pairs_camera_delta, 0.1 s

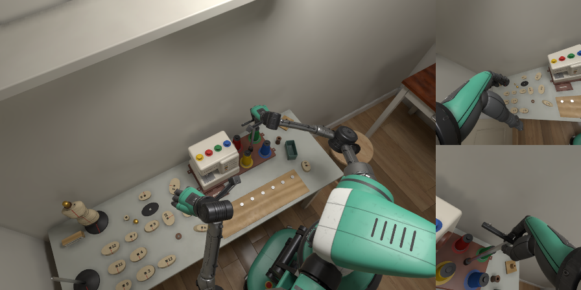R 184 -120 1416, 3 33 94, -40 -86 32, 0, tips 15 35 124, 16 53 126, 6 43 77, -10 42 56, -22 42 51. L -68 191 913, 4 48 88, 79 52 -32, 96, tips 15 12 123, 21 -106 124, 4 -106 125, -13 -107 122, -28 -104 102. Base. Camera 1507, -4 -48 -88

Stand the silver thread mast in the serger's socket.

R: position x=-1 y=+4 z=+4 rotation rx=+0.3 ry=-0.7 rz=-1.9 thumb thumb_x=+1 thumb_y=+11 thumb_z=-4 index index_x=+2 index_y=-11 index_z=-5 middle middle_x=+0 middle_y=+0 middle_z=+1 ring ring_x=+0 ring_y=-1 ring_z=+0 little little_x=+1 little_y=+0 little_z=+1 | L: position x=+0 y=+0 z=+0 | base forward=+0 left=+0 turn_left=+0.0
